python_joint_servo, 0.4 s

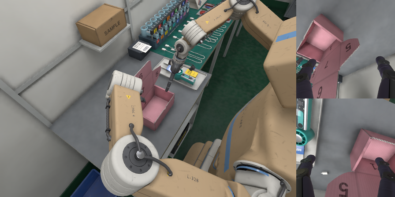R joints 119 15 -121 94 -58 14 64, 473 -152 936, 21 8 -98, -27 96 2, 126, tips 0 -74 146, 0 74 147. L joints 123 23 -113 85 -58 21 26, 521 143 1031, 29 -29 -91, 69 72 -1, 126, tips 0 74 146, 0 -73 147. Torso joints 462. Base. Camera 179 406 1644, 37 -45 -81, -82 -56 -7
right.servo_j([2.084, 0.266, -2.111, 1.640, -1.010, 0.242, 1.117])
right.gripper.move(0.126)
right.move_thumb(0.000, -0.074, 0.146)
right.move_index(0.000, 0.074, 0.147)
left.servo_j([2.151, 0.396, -1.970, 1.487, -1.004, 0.367, 0.453])
left.gripper.move(0.126)
left.move_thumb(0.000, 0.074, 0.146)
left.move_index(0.000, -0.073, 0.147)
torso.move(0.462)
base.move(0.000, 0.000, 0.000)

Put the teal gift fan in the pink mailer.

right.servo_j([2.089, 0.350, -2.105, 1.731, -1.076, 0.183, 1.296])
right.gripper.move(0.107)
right.move_thumb(0.000, -0.061, 0.146)
right.move_index(0.000, 0.061, 0.147)
left.gripper.move(0.106)
left.move_thumb(0.000, 0.061, 0.146)
left.move_index(0.000, -0.060, 0.147)
base.move(0.000, 0.000, -0.001)
